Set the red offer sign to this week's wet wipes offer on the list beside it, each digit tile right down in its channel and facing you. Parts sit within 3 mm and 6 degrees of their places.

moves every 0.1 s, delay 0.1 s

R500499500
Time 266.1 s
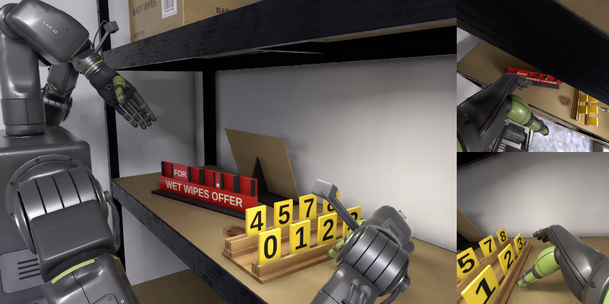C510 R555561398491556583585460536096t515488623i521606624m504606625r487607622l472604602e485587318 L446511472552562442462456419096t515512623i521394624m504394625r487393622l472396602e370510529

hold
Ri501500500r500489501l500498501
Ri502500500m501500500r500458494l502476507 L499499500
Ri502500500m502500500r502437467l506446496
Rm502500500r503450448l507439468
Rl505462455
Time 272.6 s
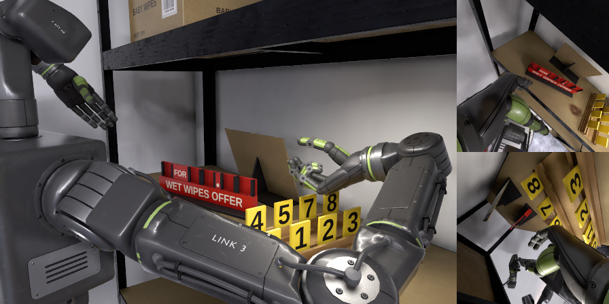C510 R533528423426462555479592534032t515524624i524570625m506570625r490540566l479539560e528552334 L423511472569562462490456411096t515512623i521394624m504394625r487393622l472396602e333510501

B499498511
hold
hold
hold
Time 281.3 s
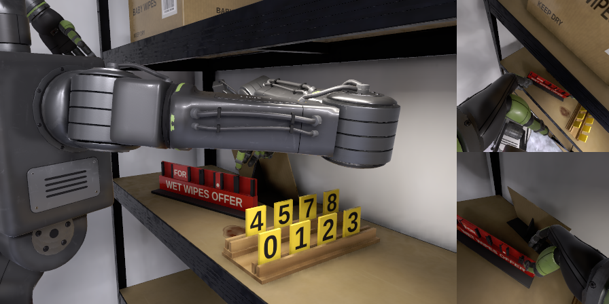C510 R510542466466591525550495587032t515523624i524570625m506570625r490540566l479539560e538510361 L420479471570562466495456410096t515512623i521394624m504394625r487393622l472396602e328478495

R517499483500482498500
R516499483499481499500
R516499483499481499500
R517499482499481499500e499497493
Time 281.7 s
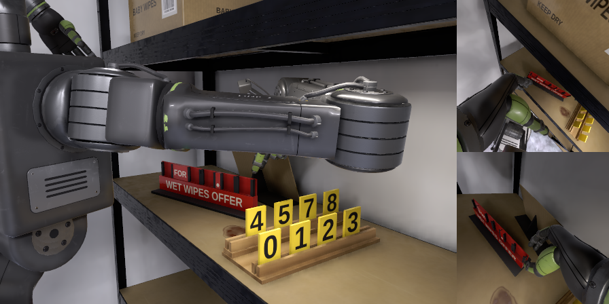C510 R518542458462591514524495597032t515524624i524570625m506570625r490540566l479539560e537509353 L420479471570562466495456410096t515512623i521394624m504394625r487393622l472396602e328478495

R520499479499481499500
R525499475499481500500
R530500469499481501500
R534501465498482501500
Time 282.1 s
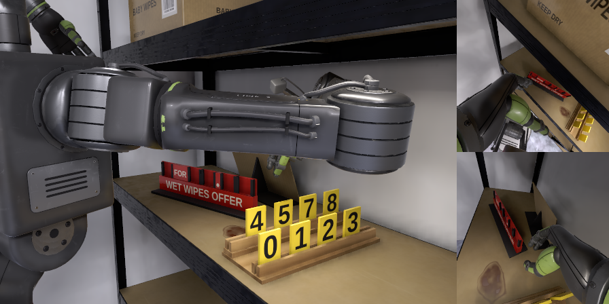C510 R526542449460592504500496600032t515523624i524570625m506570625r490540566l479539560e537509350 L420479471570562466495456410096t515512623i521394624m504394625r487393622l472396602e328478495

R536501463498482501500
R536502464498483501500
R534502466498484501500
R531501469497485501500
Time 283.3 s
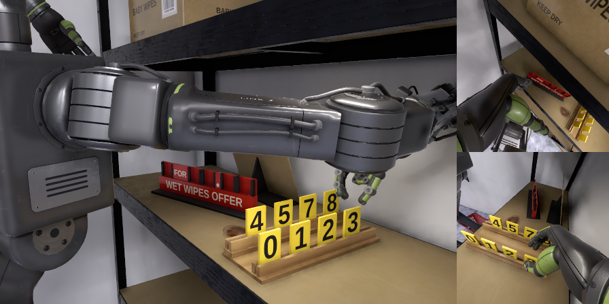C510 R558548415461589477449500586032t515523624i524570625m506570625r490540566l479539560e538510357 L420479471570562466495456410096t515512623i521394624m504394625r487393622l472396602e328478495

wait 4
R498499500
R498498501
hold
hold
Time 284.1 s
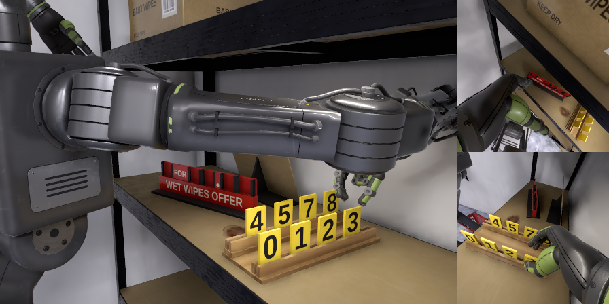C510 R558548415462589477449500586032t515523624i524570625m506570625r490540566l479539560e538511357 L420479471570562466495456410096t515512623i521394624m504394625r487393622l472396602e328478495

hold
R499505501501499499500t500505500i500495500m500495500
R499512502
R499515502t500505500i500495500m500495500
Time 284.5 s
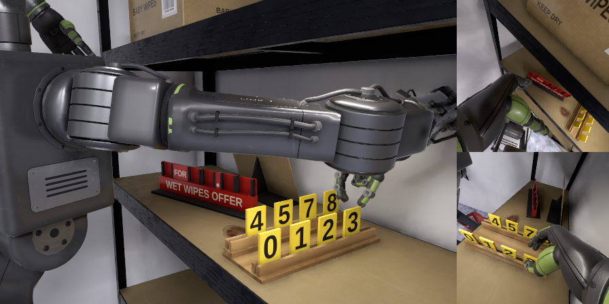C510 R558549416462590477449500586030t515524624i524569625m506569625r490540566l479539560e538511358 L420479471570562466495456410096t515512623i521394624m504394625r487393622l472396602e328478495

R499514501t500504500i500495500m500495500
R499511500t500504500i500495500m500495500
R499508500t500504500i500495500m500495500
Rt500504500i500495500m500495500
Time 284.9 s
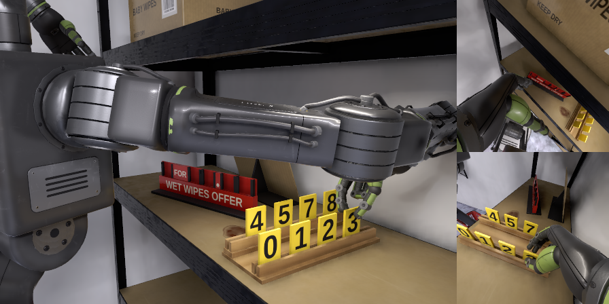C510 R559556416462590477448500586015t515531624i524561626m506561626r490540566l479539560e538513358 L420479471570562466495456410096t515512623i521394624m504394625r487393622l472396602e328478495

R498500499t500504500i500495500m500495500
Rt500504500i500494500m500495500
Rt500504500i500494500m500494500
Rt500504500i500494500m500494500
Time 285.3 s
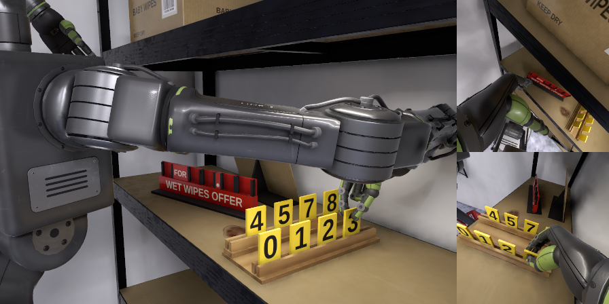C510 R558557416463590477448500586006t515535624i524556626m506556626r490540566l479539560e538514358 L420479471570562466495456410096t515512623i521394624m504394625r487393622l472396602e328478495

Rt500503499i500498499m500498499
R499499500t501511496i499495497m500496497r500500498l500500498
Rt502518493i497492496m500493495r500500497
Rt502520492i497491495m499492495l501500497
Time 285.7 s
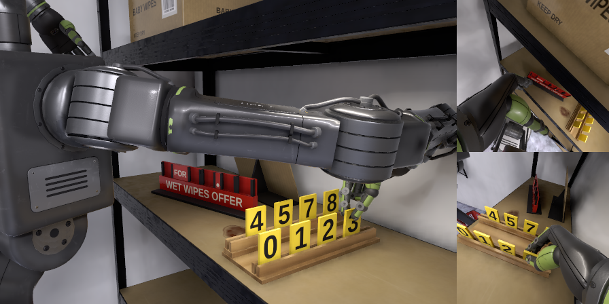C510 R558557416462590477448500586001t515537624i524553626m506553625r490540565l479539559e538514358 L420479471570562466495456410096t515512623i521394624m504394625r487393622l472396602e328478495

Rt502520492i497489495m499491495r500500497
Rt502519493r500500497l501501497
Rr500500497
Rr500500497l500500498
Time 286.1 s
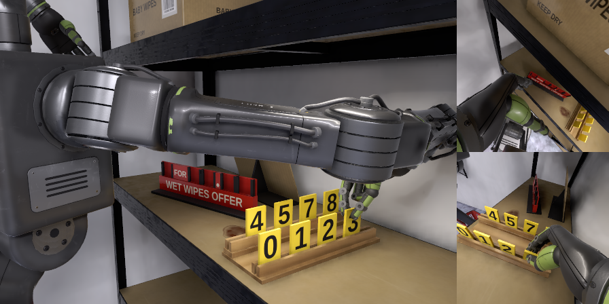C510 R558557416462590477448500586000t515538624i523553625m506553625r490540561l479540555e538514358 L420479471570562466495456410096t515512623i521394624m504394625r487393622l472396602e328478495

R499497499r500500497l500500498
R499488499
R498478500r500501498l500501498
R494470503501503500500
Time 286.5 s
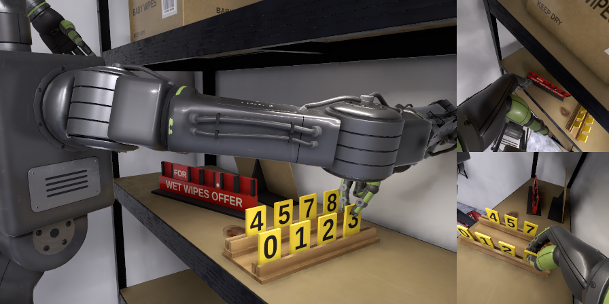C510 R559554416462590478448500586000t515538624i523553625m506553625r491540558l479540553e538513358 L420479471570562466495456410096t515512623i521394624m504394625r487393622l472396602e328478495

R488466507502506500500e500486488
R478466513502511500500t503519493m499491496r499501499l500501499e498487480
R469469519503516500500
R464472523504517500500
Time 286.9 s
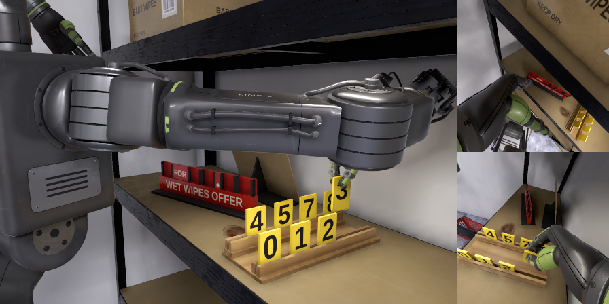C510 R552540421460590484459498591000t515538624i523553625m506553625r490541557l478541552e537508353 L420479471570562466495456410096t515512623i521394624m504394625r487393622l472396602e328478495

R461474525504517501500r500501499
R459480526503516501500
R457486526503515501500
R455490527503513502500
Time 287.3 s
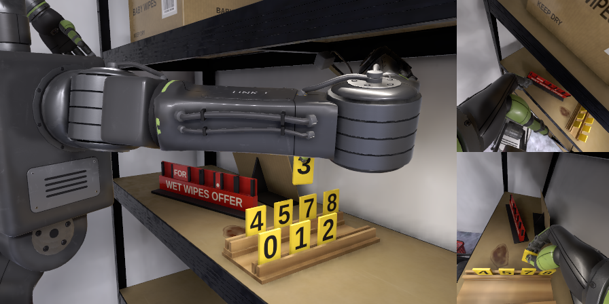C510 R535531433458591499483493598000t515538624i523553625m506553625r490542556l478542551e535506344 L420479471570562466495456410096t515512623i521394624m504394625r487393622l472396602e328478495

R455493527502512502500
R455499527501510501500
R455505527501509501500e504498513
R454508527501508501500
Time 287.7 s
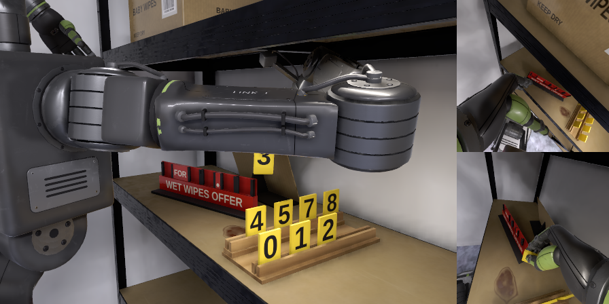C510 R516529446457590508499491600000t515538624i523553625m506553625r490542556l478542551e535506345 L420479471570562466495456410096t515512623i521394624m504394625r487393622l472396602e328478495

R455508526501507501500
R456510527500507501500
R456511528500508501500
R456511528500508501500
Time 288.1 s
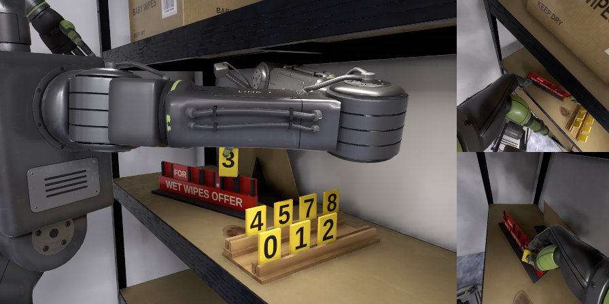C510 R497534459457589513510491599000t515538624i523553625m506553625r490542556l478542551e538507356 L420479471570562466495456410096t515512623i521394624m504394625r487393622l472396602e328478495

R457511528501508500500
R457509528501509500500e497503549
R457507529501511500500
R458504531502513499500
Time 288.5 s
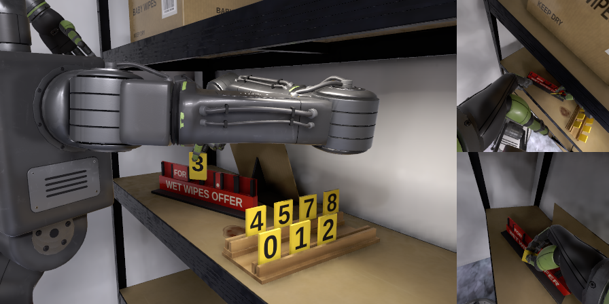C510 R478539473458589518523491597000t515538624i523553625m506553625r490542556l478542551e538508376 L420479472570562466495456410096t515512623i521394624m504394625r487393622l472396602e328478495

R459503532503514499500
R460500533503515498500
R461497532503516498500e464500563
R463494530504517498500e460496558
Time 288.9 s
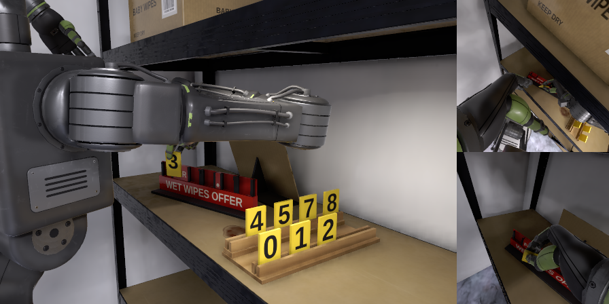C510 R463540487464589528540488591000t515538624i523553625m506553625r490542556l478542551e530512404 L420479472570562466495456410096t515512623i521394624m504394625r487393622l472396602e328478495

R467492529504516498500e459494550
R474491527503514499500
R483488525503512499500
R498488522502508499500
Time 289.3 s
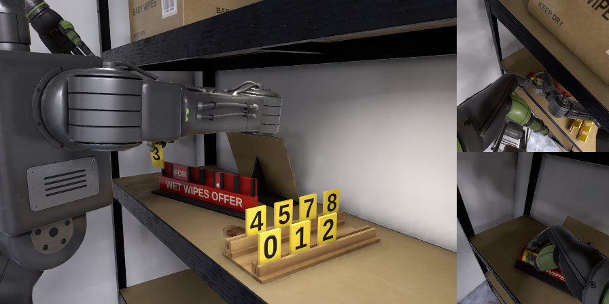C510 R448537503475588540561482577000t515538624i523553625m506553625r490542556l478542551e513509426 L420479472570562466495456410096t515512623i521394624m504394625r487393622l472396602e328478495

R510489519
R514493515
R512497511
R506499505
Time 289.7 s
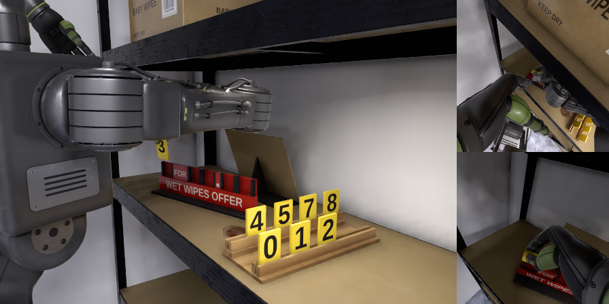C510 R452534511478588542565481574000t515538624i523553625m506553625r490542556l478542551e509508430 L420479472570562466495456410096t515512623i521394624m504394625r487393622l472396602e329478495

R502499501
hold
hold
hold
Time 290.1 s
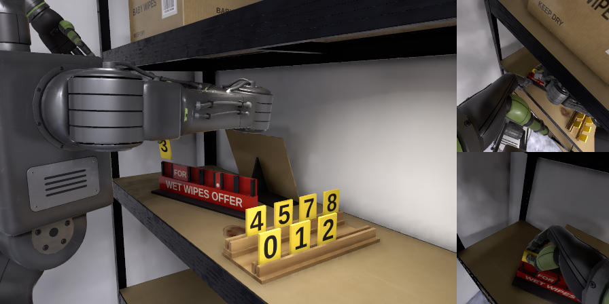C510 R453534513478588542565481574000t515538624i523553625m506553625r490542556l478542551e509508430 L420479472570562466495456410096t515512623i521394624m504394625r487393622l472396602e328478495

hold
R501499497
R501499497
hold
hold
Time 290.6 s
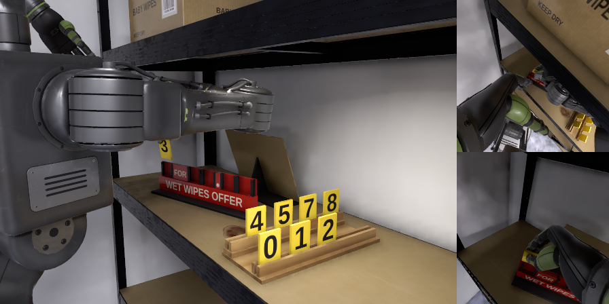C510 R453534512478588542565481574000t515538624i523553625m506553625r490542556l478542551e510508430 L420479472570562466495456410096t515512623i521394624m504394625r487393622l472396602e328478495

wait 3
R501500495498502499500i498490496r500501500e498495502
R502502494496503499500e498494502
R503503498495502501500
R505504502494501504500
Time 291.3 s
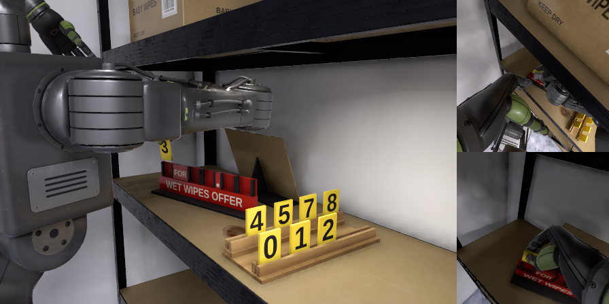C510 R454535511480589540566483573000t515538624i524553626m506553625r490543556l478542551e509507430 L420479472570562466495456410096t515512623i521394624m504394625r487393622l472396602e328478495

R506506505493500506500
R507507506493500506500
R504505503
R501501499499500501500
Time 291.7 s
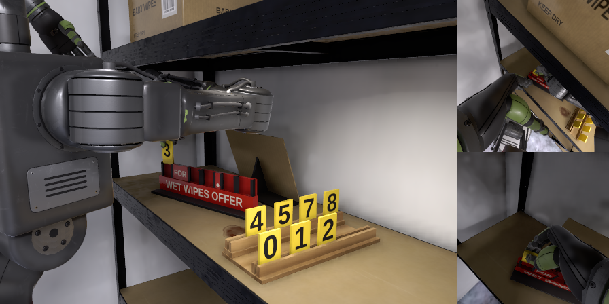C510 R456538513473591531567495574000t515538624i524553626m506553625r490543556l478542551e509508430 L420479472570562466495456410096t515512623i521394624m504394625r487393622l472396602e328478495

hold
hold
R500506499499500501500
R500513499
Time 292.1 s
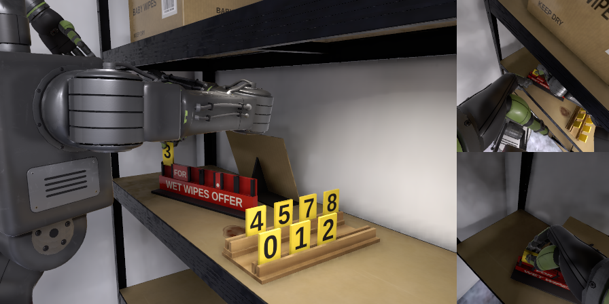C510 R456538513472591530567497574000t515538624i524553626m506553625r490543556l478542551e509508430 L420479472570562466495456410096t515512623i521394624m504394625r487393622l472396602e328478495

R500516498
R500515498
R501511498
R501506498
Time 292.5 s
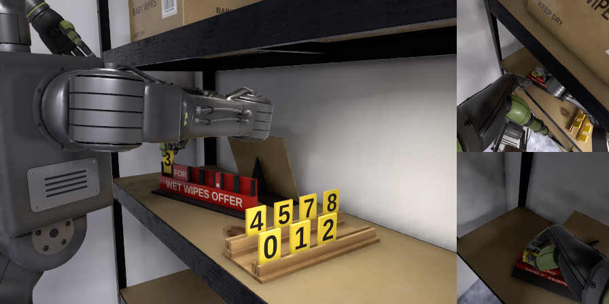C510 R456544513471591529568498574000t515538624i524553626m506553625r490543556l478542551e509513429 L420479472570562466495456410096t515512623i521394624m504394625r487393622l472396602e328478495

R500502498
hold
hold
hold
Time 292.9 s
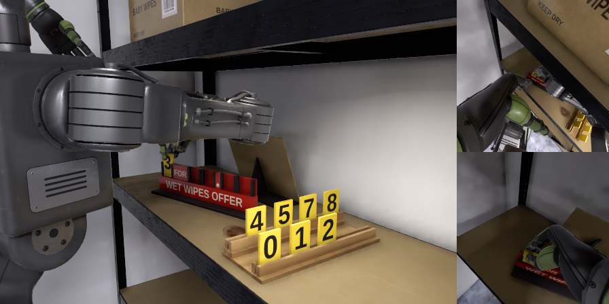C510 R456547513471591529567498574000t515538624i524553626m506553625r490543556l478542551e509514429 L420479472570562466495456410096t515512623i521394624m504394625r487393622l472396602e328478495

R500500499t501510497i499495498m500495498
R500501499t499500500i500499500m500499500
Rt500498500i500502500m500502500
R500499499t500496500i500504500m500504500
R500493499500500501500t500490499i501512500m500512499r500499502l500499501e501494500
R501485497501499502500t500485500i500517500m500516500r500500504l500500503
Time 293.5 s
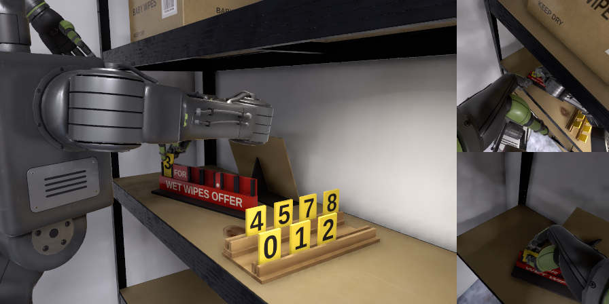C510 R456547513471591529568498574006t515535624i524556626m506556626r490543556l478542551e509514429 L420479472570562466495456410096t515512623i521394624m504394625r487393622l472396602e328478495

R505480492501497503500t500490500i499512500m500512500r500499504l500499503
R510479486501495503500m500505500l501498506
R517486475500492502500r500497504
R524495466500489501500r500498504l500500503
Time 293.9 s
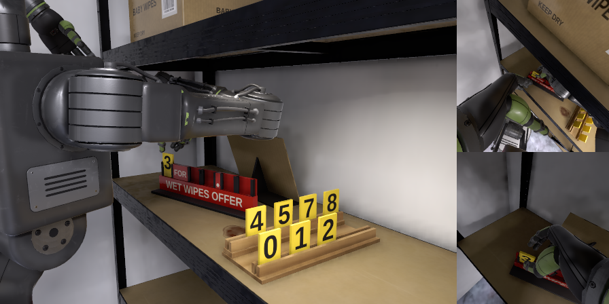C510 R458540511467590529564500576032t515523624i524570626m506570625r490542560l478540555e513511426 L420479472570562466495456410096t515512623i521394624m504394625r487393622l472396602e328478495

R528500461500487501500r500499504l500500502e536505457
R530501458500486501500t500501500e534503452
R530502458500486501500r500500502e531504448
R529502458499486500500e527502446
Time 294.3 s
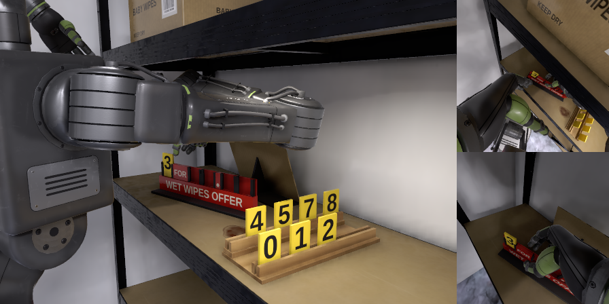C510 R470539492460589521547500588032t515523624i524570626m506570625r490540565l479539559e528512408 L420479472570562466495456410096t515512623i521394624m504394625r487393622l472396602e328478495

R530501458499486500500
R530501458500486500500
R530502458500486500500
R530502458499486501500
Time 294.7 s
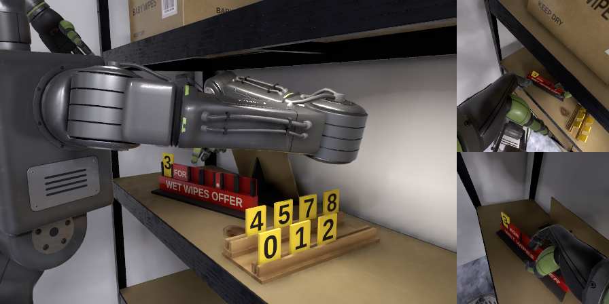C510 R481540475457589513530500595031t515524624i524570626m506570625r490540566l479539559e537513383 L420479472570562466495456410096t515512623i521394624m504394625r487393622l472396602e328478495

R530502458499486501500
R529501458500486500500
R529501458500486500500
R529502459500486500500
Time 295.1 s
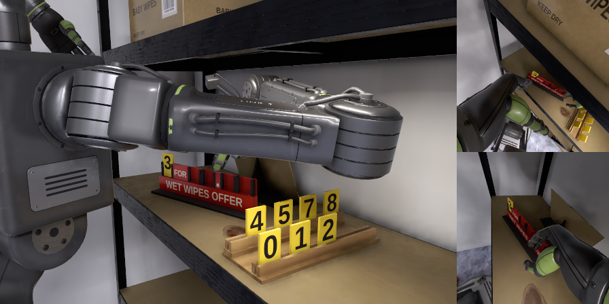C510 R495541454455589503507500600031t515524624i524570626m506570625r490540566l479539559e538512359 L420479471570562466495456410096t515512623i521394624m504394625r487393622l472396602e328478495

R529502459500486500500
R528502458499485500500
R528502458499485500500
R528502459500486500500
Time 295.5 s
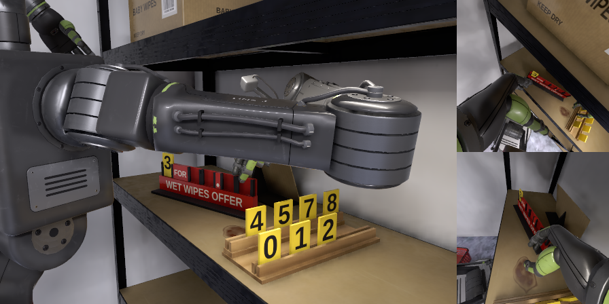C510 R508542435455589493486500599031t515524624i524570626m506570625r490540566l479539559e534510342 L420479471570562466495456410096t515512623i521394624m504394625r487393622l472396602e328478495

R528502459500486500500
R528501460500486500500
R526501462499487500500
R523501465499488500500
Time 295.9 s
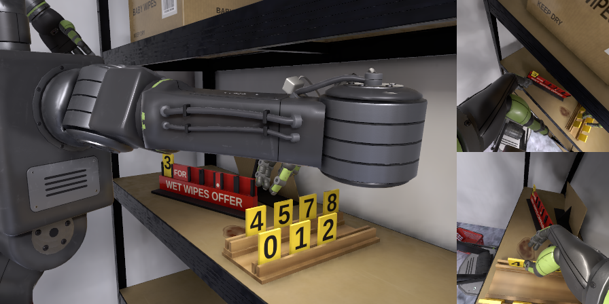C510 R518543419457589486469500595031t515524624i524570626m506570625r490540566l479539559e530507332 L420479471570562466495456410096t515512623i521394624m504394625r487393622l472396602e328478495

R520501470500489500500
R517502474500491500500
R514504479499493500500
R511506483499494500500
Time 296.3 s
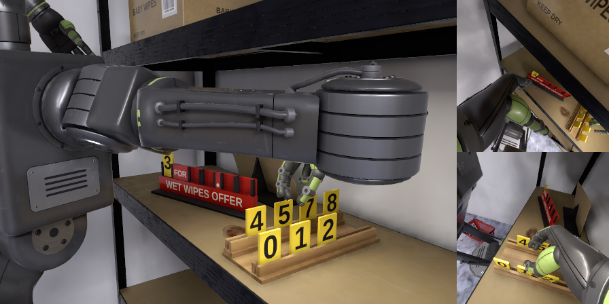C510 R528544405459589480454500589031t515524624i524570626m506570625r490540566l479539559e528506328 L420479471570562466495456410096t515512623i521394624m504394625r487393622l472396602e328478495

R506508490
R501509496499498499500
R499506500
R499501501500500500500
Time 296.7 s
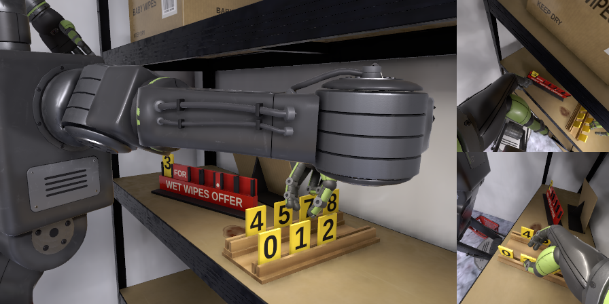C510 R531548399461589476449500586031t515524624i524570626m506570625r490540566l479539559e528506328 L420479471570562466495456410096t515512623i521394624m504394625r487393622l472396602e328478495

R499499500
hold
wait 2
R498499501
hold
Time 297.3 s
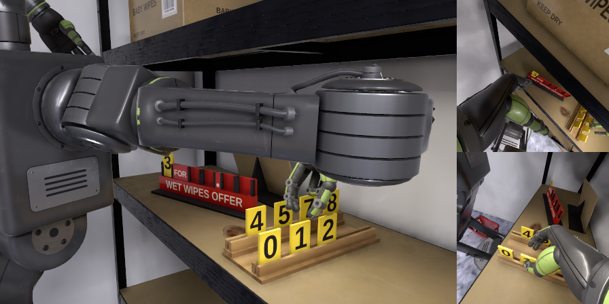C510 R531548400461589476449500586031t515524624i524570626m506570625r490540566l479539559e528506328 L420479471570562466495456410096t515512623i521394624m504394625r487393622l472396602e328478495

R498499501
hold
hold
R499505499t500503500i500495499m500496500
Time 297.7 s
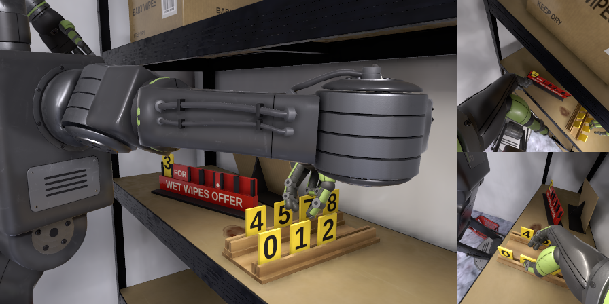C510 R531548400461589476449500586031t515524624i524570626m506570625r490540566l479539559e528506328 L420479471570562466495456410096t515512623i521394624m504394625r487393622l472396602e328478495

R498511498t500504500i500494499m500495500
R499514498i500494500m500495500
R499514499t500503500i500496500m500495500
R499512500t500503500i500496500m500495500
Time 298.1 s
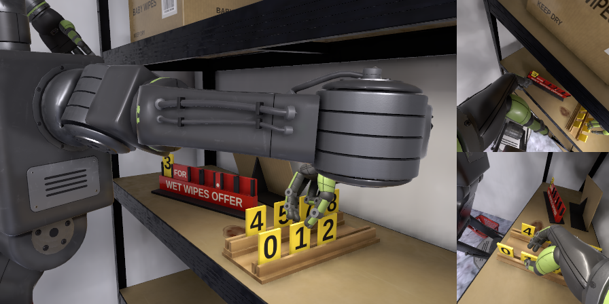C510 R530553400461589476449500586023t515527624i524565625m506565625r490540566l479539559e528506328 L420479471570562466495456410096t515512623i521394624m504394625r487393622l472396602e328478495

R499509500t500503500i500495500m500495500
Rt500504500i500496500m500495500
R499500500t500504500i500495500m500495500
Rt500504500i500495500m500495500
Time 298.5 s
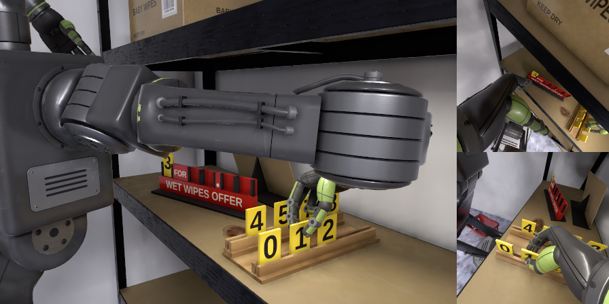C510 R530557400461589476449500586013t515531624i524559625m506559625r490540566l479539559e528507328 L420479471570562466495456410096t515512623i521394624m504394625r487393622l472396602e328478495

Rt500504500i500495500m500495500
Rt500504500i500495500m500495500
Rt500504500i500495500m500496500
Rt500502499i500499499m500498499
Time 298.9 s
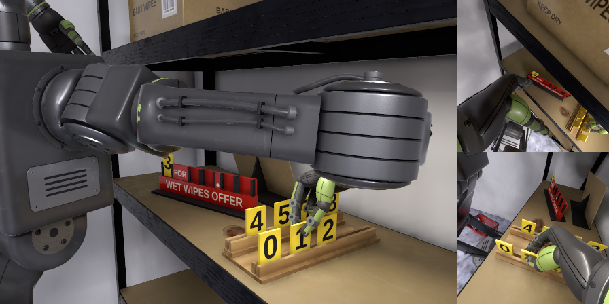C510 R530557400461589476449500586003t515535624i524553626m506553626r490540566l479539559e528507328 L420479471570562466495456410096t515512623i521394624m504394625r487393622l472396602e328478495

Rt501510497i499496498m499495497r500501498l500500499
Rt502518493i498493496m499492495r500500497l501500497
Rt502519493i498492497m499491495
Rt502519493i497491497m499490495r500500497l501501497
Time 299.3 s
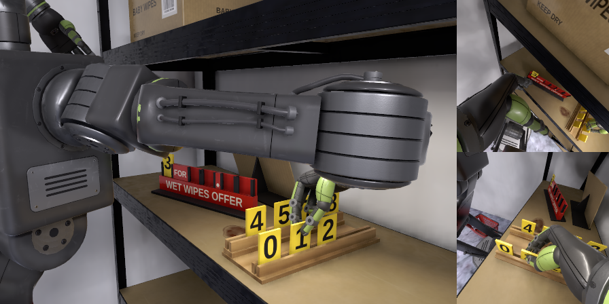C510 R530557400461589476449500586000t515537624i524552625m506552625r490540564l479539557e528507328 L420479471570562466495456410096t515512623i521394624m504394625r487393622l472396602e328478495

Rr500500497
Ri498491496r500500497l500500498
R499497500r500500497l500500498
R499489500
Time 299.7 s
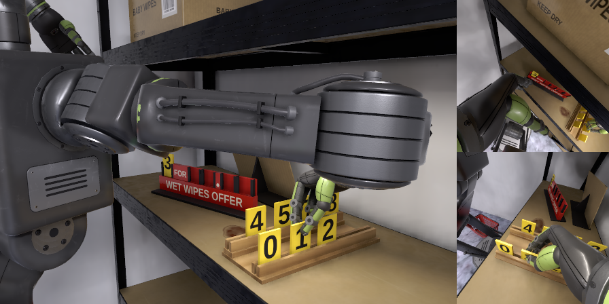C510 R530557400461589476449500586000t515537624i524552625m505552625r491540561l479540555e528507328 L420479471570562466495456410096t515512623i521394624m504394625r487393622l472396602e328478495

R499479500r500501497l500501498
R495472504
R490468510500502499500
R482469521499504499500r499501499l500501498
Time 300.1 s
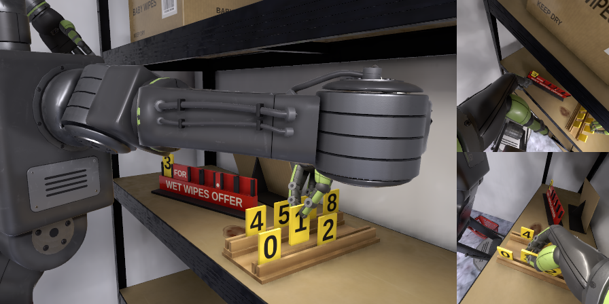C510 R530549401461589477449500586000t515537624i524552625m505552625r491541558l479541553e528506328 L420479471570562466495456410096t515512623i521394624m504394625r487393622l472396602e328478495

R475473531498506499500
R471478537498507499500e509502518 Le501500500
R470482539499509499500r500501499
R469487539500511498500
